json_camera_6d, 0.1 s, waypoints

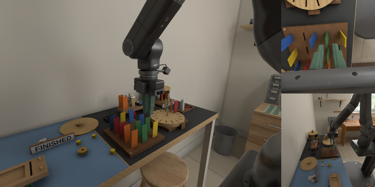R 28 64 528, 1 96 28, 65 21 -73, 17. Base. Camera 1117, 0 -96 -28
{"arm": {"position": [0.028, 0.064, 0.528], "rotation": [0.759, -0.184, 0.624, 0.651, 0.207, -0.731], "gripper": 0.017}, "base": [0.000, 0.000, 0.000]}

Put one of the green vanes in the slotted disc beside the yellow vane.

{"arm": {"position": [0.028, 0.069, 0.529], "rotation": [0.768, -0.180, 0.615, 0.641, 0.217, -0.737], "gripper": 0.017}, "base": [0.000, 0.000, 0.000]}
